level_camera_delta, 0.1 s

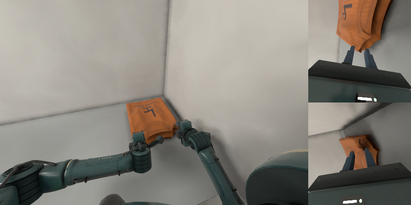R 133 478 419, -16 57 81, 17 82 -54, 30. L -73 479 353, -16 57 81, 18 82 -54, 30. Base. Head -18 36. Camera 577, 0 59 81, 100 0 0

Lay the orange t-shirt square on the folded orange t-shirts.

R499499501500500500500 L499499498500500499500 E500500
